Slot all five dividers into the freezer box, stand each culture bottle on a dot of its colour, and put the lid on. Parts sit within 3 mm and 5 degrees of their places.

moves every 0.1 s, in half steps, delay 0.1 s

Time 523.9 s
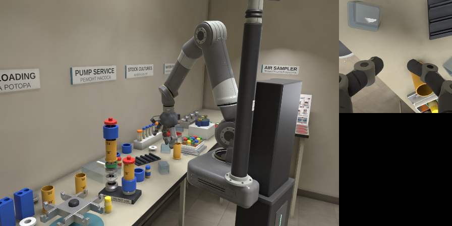C513 R500614581503600507456495590036t500469676i530624657m500528678r470621660e538479515

R429514401495494507500
R431514406
R438512411498498504500
R452510432
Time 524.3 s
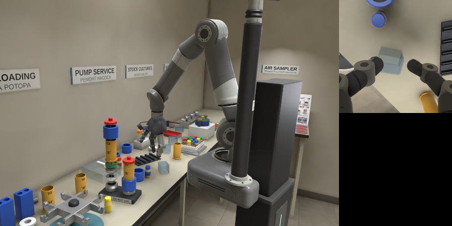C513 R484617559500600505453496588036t500469676i530624657m500528678r470621660e538478510

R468506456
R484502480497500501500
R496500494
hold
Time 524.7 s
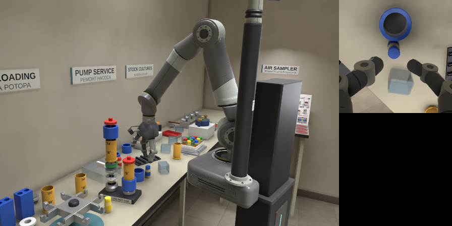C513 R477619548499600505452495588036t500469676i530624657m500528678r470621660e536479507

hold
hold
hold
R502524501
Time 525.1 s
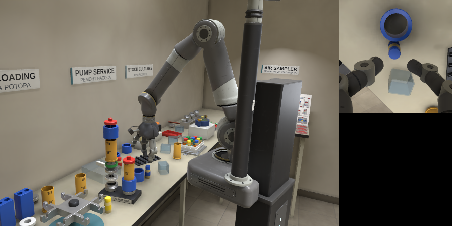C513 R477619548498600504452496588036t500469676i530624657m500528678r470621660e536479507

R502548501
R499554502
R502544501e464514504
R503524499
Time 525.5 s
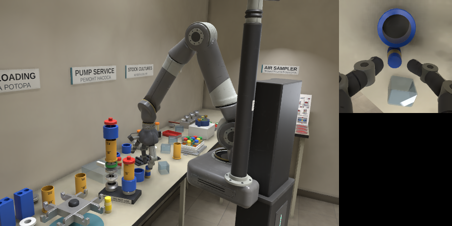C513 R477628548499600504452496588036t500469676i530624657m500528678r470621660e529481509

hold
hold
Rt500505500m500495500r500503497
Rt500510500m500494500
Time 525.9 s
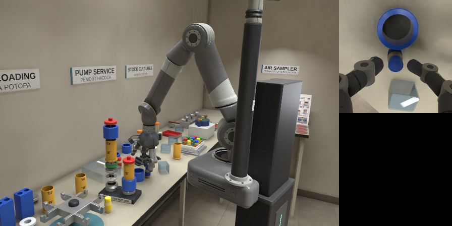C513 R477630548498600504452496588036t500469676i530624657m500528678r470621660e526482509

Rt500505500
Rt500505500m500494500
Rt500501499m500498499
Rt500505499i500498502m500493498r500503497
Rt500508498i500496504m500489496r500499501
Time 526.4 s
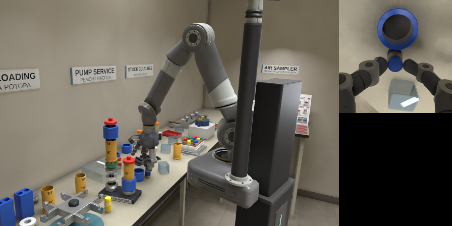C513 R477630548498600504452496588022t500476676i530624657m500522678r470620661e526482509

Rt500510497i500493506m500485495r500495504
Ri500492506m500486495r500493505
Rt500510497i500492506m500486495r500492506
Ri500492506r500492506
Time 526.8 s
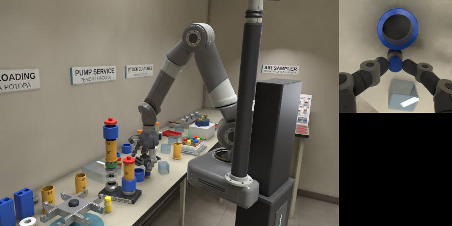C513 R477630548498600504452496588019t500478676i530617663m500520678r470614666e526482509

Ri500492505r500492505
Rt500509497i500492505r500495503
R500496500i500492505r500498501
R500478500i500492505r500496502
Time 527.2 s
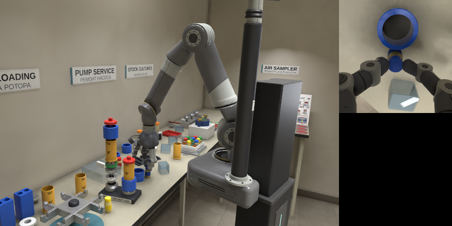C513 R477630548498600504452496588019t500478676i530608669m500520678r470606671e526482509

R503458503i500492505
R510442517i500491504r500495502
R518434536i500493503r500496502
R533436561500502500500i500495502r500496502
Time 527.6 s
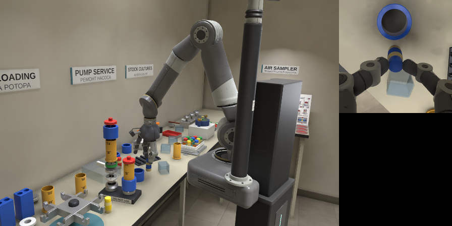C513 R478620550498600504452495588019t500478676i530598675m500520678r470601673e533480508

R543444583500504500500r500495502
R551454595498506499500
R552460598501506498500
R552462598501506498500r500498501
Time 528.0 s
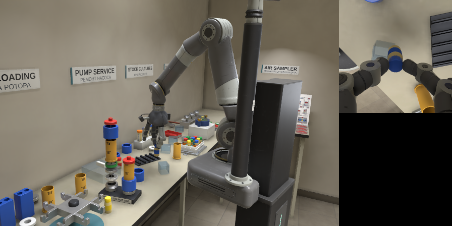C513 R488608569498600503455496589019t500478676i530595676m500520678r470596676e543477510

R552464598500506500500
R552468600500506500500
R553474600501506498500
R554486603501506498500
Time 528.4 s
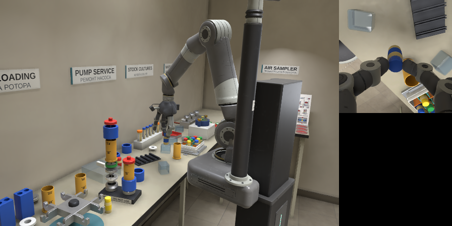C513 R500600591498600503459496591019t500478676i530595676m500520678r470595676e543478515

R554498603503506499500
R554508603503506499500
R554514603500506500500e462532564
R554520603502506501500
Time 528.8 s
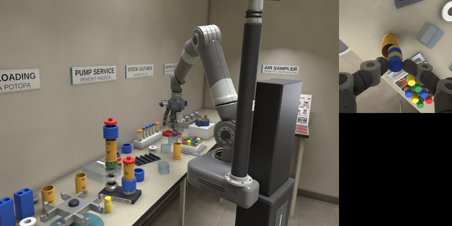C513 R511600614499600503463496593019t500478676i530595676m500520678r470594676e536482526

R553526600502506501500
R551534591502506501500
R542542576
R525542549
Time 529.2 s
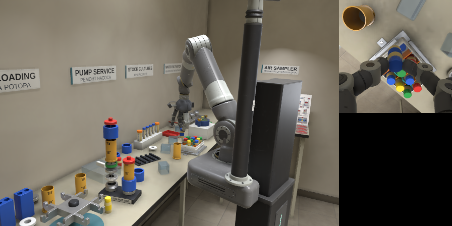C513 R523607636499600503467497594019t500478676i530595676m500520678r470594676e530492544

R512536522
R502520505
hold
R498500499
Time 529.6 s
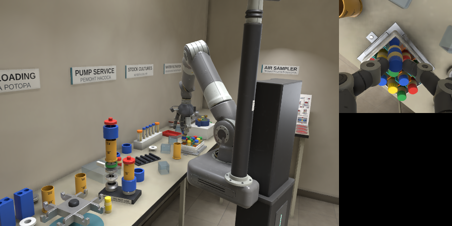C513 R525613641498600504467496594019t500478676i530595676m500520678r470594676e529497551

hold
hold
hold
R498518499
R498540499
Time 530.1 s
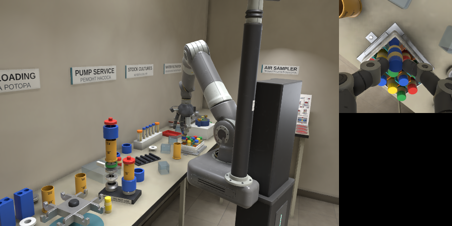C513 R525613641498600504467495594019t500478676i530595676m500520678r470594676e529497551

R500550500
R500546500501502498500
R501536498
R498524499500500500500t500507498m500489497
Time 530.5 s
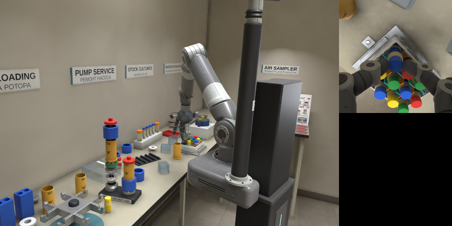C513 R525624641499600504468496595019t500478676i530595676m500520678r470594676e527501555

R500512500t500502499m500496499
Rt500499500m500501500
Rt500498500m500502500
Rt500497500m500503500
Rt500496500m500503500
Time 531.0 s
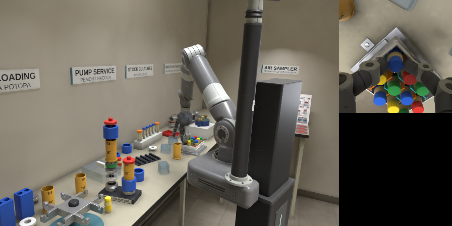C513 R525626641499600504468496595023t500477676i530595676m500522678r470594676e527502556

hold
Ri500512494r500513494
Ri500517491r500519489
Rt500499500i500517490r500523486
Ri500516489r500518487
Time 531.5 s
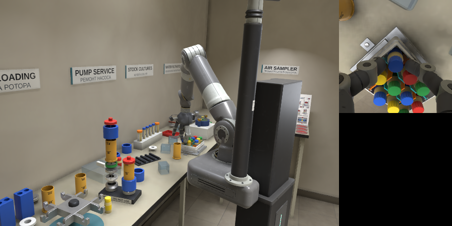C513 R525626641499600504468496595029t500473676i530607670m500525678r470608670e527502556

Ri500513490r500512491
Ri500510493m500501500r500506495
R500496500i500506495r500504496
R500480500i500504497
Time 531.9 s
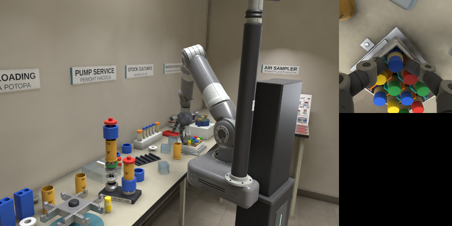C513 R525626641499600504468496595029t500473676i530622659m500525678r470623659e527502556

R497462497
R482456486500502500500i500504496
R463460474500508500500t500497500i500502498m500503500
R441466456500520500500
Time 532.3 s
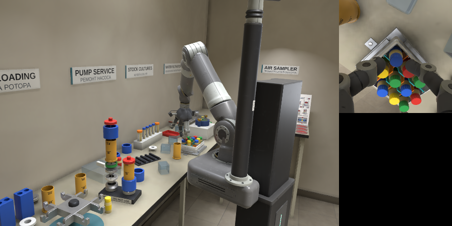C513 R522618639499600504469496595030t500472676i530624658m500526678r470624657e527499552

R423472440500534500500i500503498
R412478431500548500500e456486434
R408482429498560499500i500502498
R406484428498566499500
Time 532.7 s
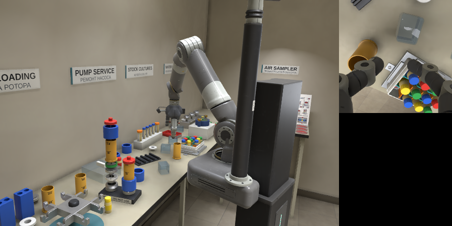C513 R505612625500600505500495600035t500470676i530624657m500529678r470624657e521494539

R406486428498568499500
R406494428498568499500
R405502428500568500500
R406508430500568500500
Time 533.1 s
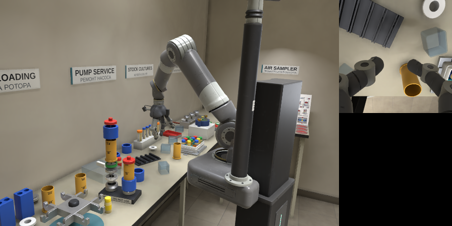C513 R484610609503600504550495586036t500470676i530625656m500529678r470624657e511494525

R408514429499568502500
R407518431499568502500e441536443
R406518430500568500500
R406518428500564500500
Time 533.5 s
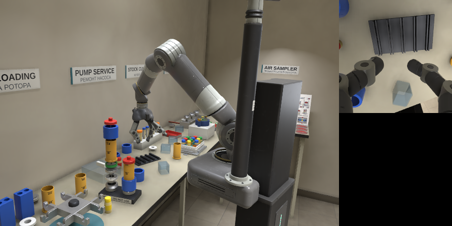C513 R464613592504600502587496549036t500470676i530625656m500529678r470624657e499500512

R410518430500560500500
R417518435499546502500
R424518442499528502500
R444512457499514502500
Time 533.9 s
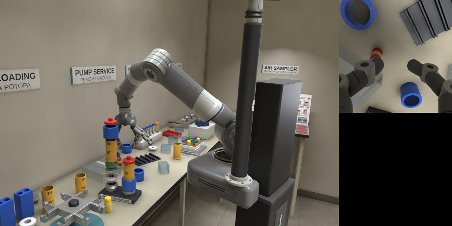C513 R444617577504600501599496511036t500470676i530625656m500529678r470624657e489509499

R464506472500506500500
R482502486
hold
hold
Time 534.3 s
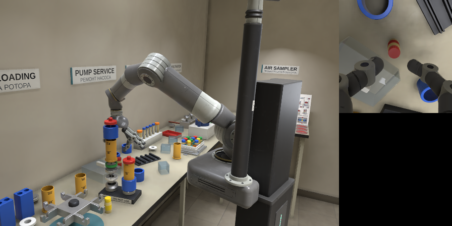C513 R437619571505600501600495506036t500470676i530625656m500529678r470624657e486513495

hold
hold
R500524500
R501548503
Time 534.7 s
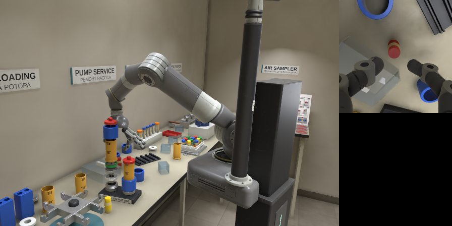C513 R437619571504600501600496506036t500470676i530625656m500529678r470624657e486513495

R501554503
R500544500
R500524500499500502500
hold
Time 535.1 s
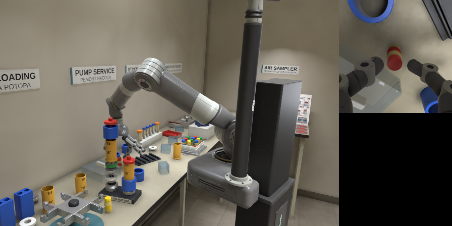C513 R437630572505600500600495506036t500470676i530625657m500529678r470624657e483518496

hold
Rt500504500m500495500
Rt500505500m500494500
Rt500505500
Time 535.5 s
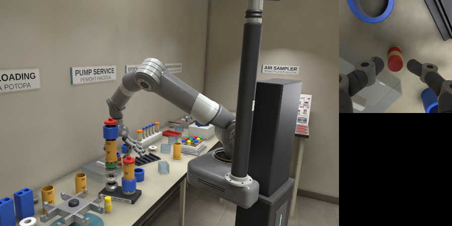C513 R437630572504600500600496506033t500471676i530625656m500527678r470624657e483518497

Rt500505500m500494500
Rt500505500m500494500
Rt500505500
Rt500503499i500498501m500495498r500499501
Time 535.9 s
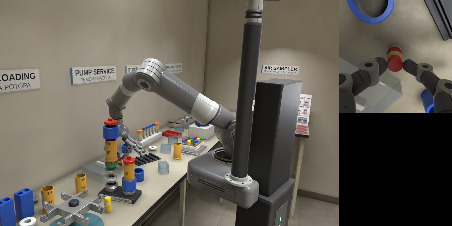C513 R437630572504600500600496506021t500476676i530625656m500521679r470624657e483518497

Rt500506498i500494505m500490496r500494505
Rt500508497i500493506m500486494r500493506
Ri500492506m500487495r500492506
Rt500509497i500492506m500487495r500492506
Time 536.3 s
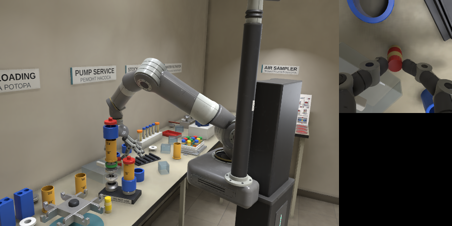C513 R437630572504600500600496506019t500477676i530620661m500519678r470619661e483518497

Ri500492506r500492506
Ri500492505r500492505
R502496501i500492505r500492505
R502476501i500492505r500492505
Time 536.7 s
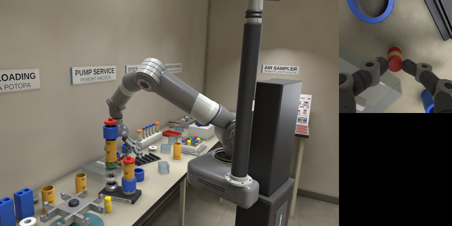C513 R437630572504600500600496506019t500477676i530610668m500519678r470610668e483518497

R504454502i500492505r500492505
R518440510i500492505r500492505
R536434522i500492504r500492504
R564436538500498500500
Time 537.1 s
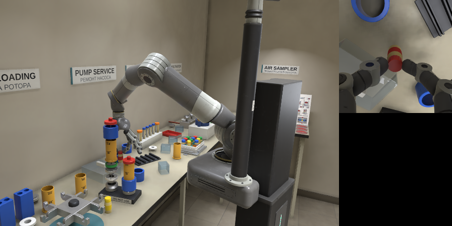C513 R440619573504600500600496506019t500477676i530600674m500519678r470600674e486513496

R587442547500494500500
R597450554498492499500i500497501r500497501
R601458555499492497500
R603466554501492498500e537468526
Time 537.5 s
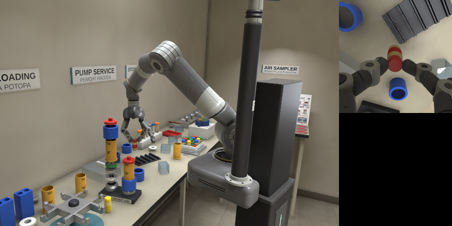C513 R459607584504600500599496511019t500477676i530595676m500519678r470595676e496502501

R604468552501492498500
R604472552501492498500
R605476555500492500500
R607482556498492499500
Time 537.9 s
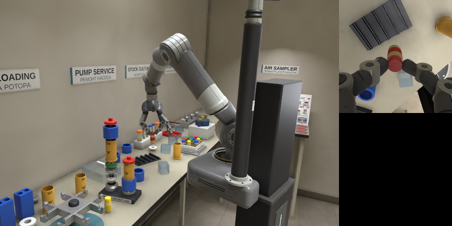C513 R482601596504600501598496517019t500477676i530594676m500519678r470594676e505495507

R608486554499492497500
R607492556501492498500
R606496557500492500500
R605500561500492500500
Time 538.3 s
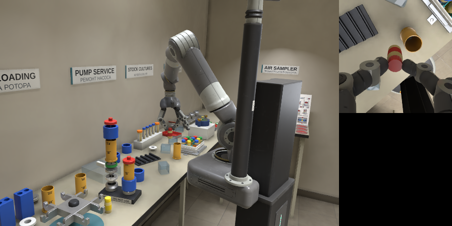C513 R506598609504600500597496524019t500477676i530594676m500519678r470594676e513491517

R601506564501492498500
R599514565501492498500
R596524566503494499500
R584540559503496499500
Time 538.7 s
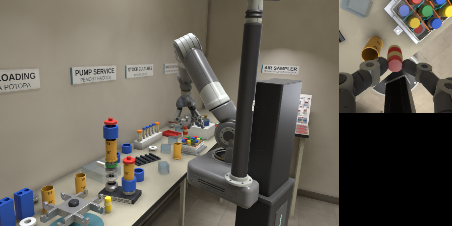C513 R529600624504600500595496530019t500477676i530594676m500519678r470594676e518492531

R566552549502496501500
R539552531
R517544516
R504524502
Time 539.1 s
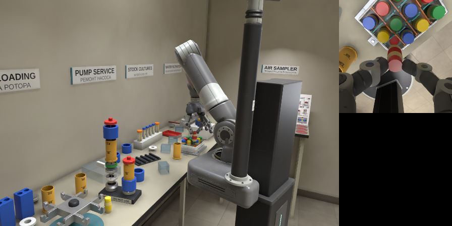C513 R541611633503600500595497532019t500477676i530594676m500519678r470594676e519498545

R498506499
hold
hold
hold
hold
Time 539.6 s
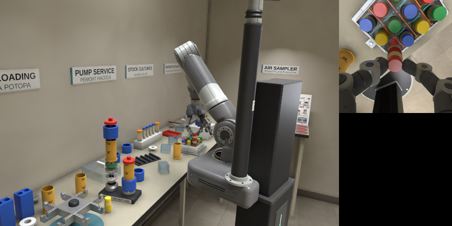C513 R541613633504600501595496532019t500477676i530594676m500519678r470594676e519499546

R498520499
R499540497
R499550497
R501548498
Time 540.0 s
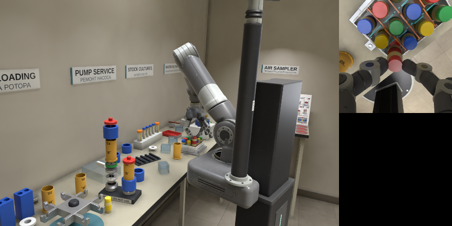C513 R541619633504600501595496532019t500477676i530594676m500519678r470594676e518501548

R501538498
R498524499t500507498m500491497
R500510500t500502499m500497499
Rt500499500m500501500
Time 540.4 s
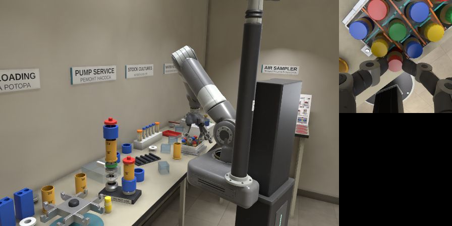C513 R541626633504600501595496532019t500477676i530594676m500520678r470594676e516504551

Rt500498500m500502500
Rt500496500m500503500
Rt500496500m500503500
hold
Ri500514493m500502500r500514493
Ri500520489r500520489
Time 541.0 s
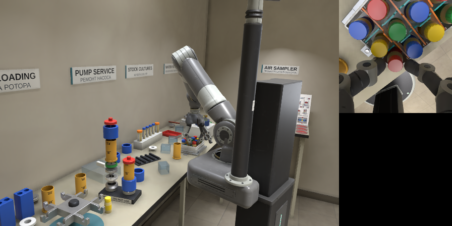C513 R541626633504600501595496532028t500473676i530595676m500524678r470594676e516504551

Ri500520489m500501500r500520488
Ri500517488r500516489
Ri500512491r500512491
Ri500506495r500509493
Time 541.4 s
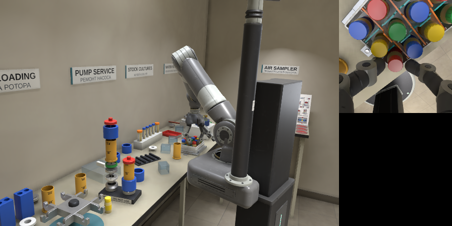C513 R541626633504600501595496532029t500472676i530618662m500525678r470617663e516504551

R500496500i500505496
R500482500i500504496e495496491
R498464499r500501499
R490456492i500503497
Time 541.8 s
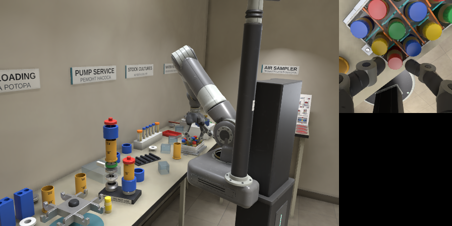C513 R541623633504600501595496532030t500472676i530622660m500525678r470624658e516504550

R482452482500498500500t500497500i500503497m500504500
R465440466500494500500
R449428451498492499500m500503500
R440422440498486499500i500503497
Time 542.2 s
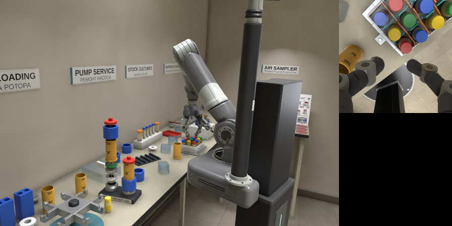C513 R535611627503600502594496535035t500470676i530621661m500528678r470624657e517498542

R436422436498482499500
R435422434498476499500
R432426430498470499500i500503497
R430430429498464499500
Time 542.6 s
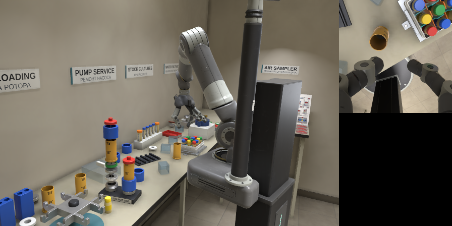C513 R521594613503600503587496549036t500469676i530619662m500529678r470624657e523486523

R429432427498462499500i500503497
R427434426498462499500i500503497
R428438424498460499500i500503497
R426442423498460499500i500503497
